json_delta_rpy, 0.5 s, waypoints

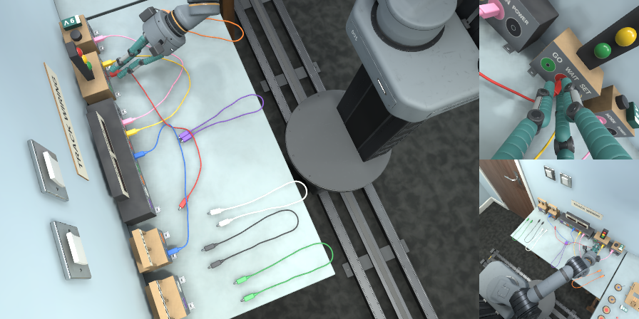R 682 -269 49, 88 4 -47, 47 2 88, 14. Base. Camera 575 348 1078, -10 -25 -96, -93 37 0

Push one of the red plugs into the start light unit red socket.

{"arm": {"position": {"x": 24.3, "y": 3.4, "z": 2.4}, "rotation": {"roll": 0.0, "pitch": 0.0, "yaw": -0.1}, "grip": 0.00}}
